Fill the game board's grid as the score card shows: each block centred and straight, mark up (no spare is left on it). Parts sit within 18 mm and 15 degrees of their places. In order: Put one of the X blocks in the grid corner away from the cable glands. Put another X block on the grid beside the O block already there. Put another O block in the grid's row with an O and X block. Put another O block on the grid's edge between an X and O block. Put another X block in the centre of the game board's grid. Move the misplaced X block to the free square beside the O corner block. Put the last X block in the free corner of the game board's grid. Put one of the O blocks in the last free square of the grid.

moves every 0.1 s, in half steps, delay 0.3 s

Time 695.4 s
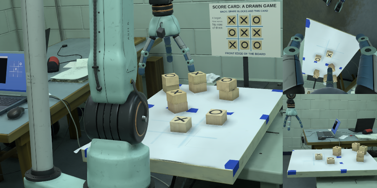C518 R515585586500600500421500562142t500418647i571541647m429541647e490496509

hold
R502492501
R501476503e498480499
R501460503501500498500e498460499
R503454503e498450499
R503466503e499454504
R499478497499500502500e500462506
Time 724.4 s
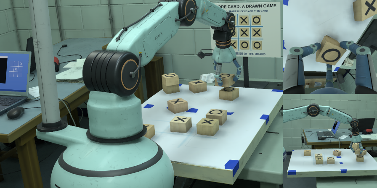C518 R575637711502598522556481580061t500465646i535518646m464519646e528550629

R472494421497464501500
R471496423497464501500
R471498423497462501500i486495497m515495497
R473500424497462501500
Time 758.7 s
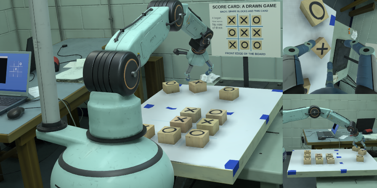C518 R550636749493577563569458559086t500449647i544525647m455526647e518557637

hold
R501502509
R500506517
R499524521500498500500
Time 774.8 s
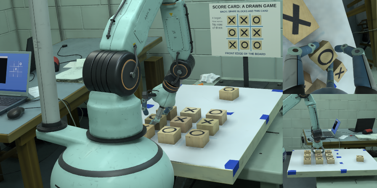C518 R499650657451581533506465593056t500459647i520512643m463524647e516518615

Rt500501500i508504501
hold
R500498500
R500486500i501501500
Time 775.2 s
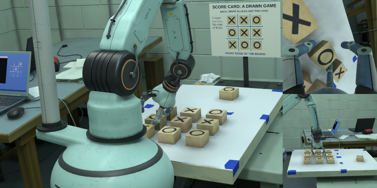C518 R499650657451581533506465593080t500450647i538522646m456526647e516518615

R500470500
R500448500497502497500
R500432500493500491500
R496426499486500480500
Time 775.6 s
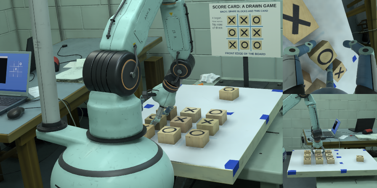C518 R499649657451581533506465593081t500451647i541524646m457525647e516517614

R494428498481500472500
R493428495480500469500
R492430493480500469500
R492432486478498468500
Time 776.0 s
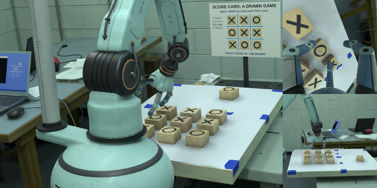C518 R499636657458586529503470595081t500451647i542524646m457525647e507505605

R491438478478498468500
R490450471479500471500
R488466468483500477500
R491482473487500484500
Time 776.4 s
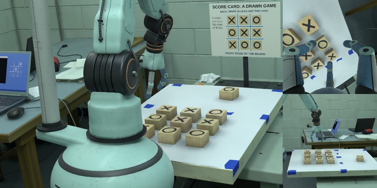C518 R498621654480597514498485599081t500451647i542524646m457525647e493494593

R494492481491500490500
R497498490496500494500
hold
hold
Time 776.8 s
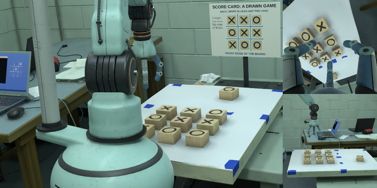C518 R497613647498600502496498600081t500451647i542524646m457525647e487490585

hold
hold
hold
hold
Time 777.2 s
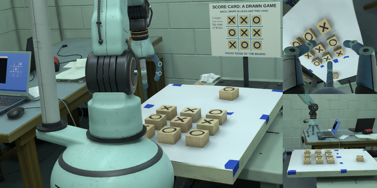C518 R496613646500600500496500600081t500451647i542524646m457525647e486490585

hold
hold
hold
hold
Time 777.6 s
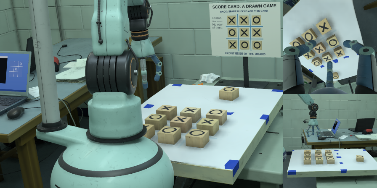C518 R496613646500600500496500600081t500451647i542524646m457525647e486490585

hold
hold
hold
hold
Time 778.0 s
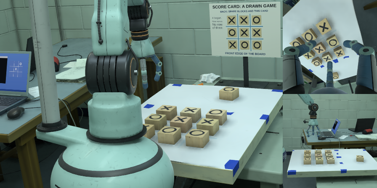C518 R496613646500600500496500600081t500451647i542524646m457525647e486490585

done
